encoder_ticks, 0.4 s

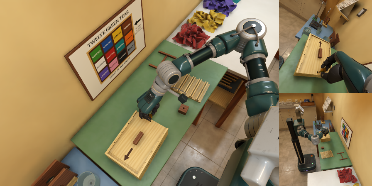R joints 108 61 -109 123 104 -47 -13, 434 -84 144, 0 0 -100, 34 94 0, 8, tips 14 33 125, 25 56 126, 6 56 125, -10 42 59, -21 40 54. Torso joints 625. Base. Camera 220 189 887, 36 -39 -85, -82 -57 -9
3281,2737,811,3447,3226,1514,1902,8,14,33,125,25,56,126,6,56,125,-10,42,59,-21,40,54,625,0,0,2048

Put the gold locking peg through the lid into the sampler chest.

3257,2730,802,3445,3196,1541,1909,0,16,41,123,23,51,124,6,54,125,-10,41,60,-21,40,54,625,0,0,2048
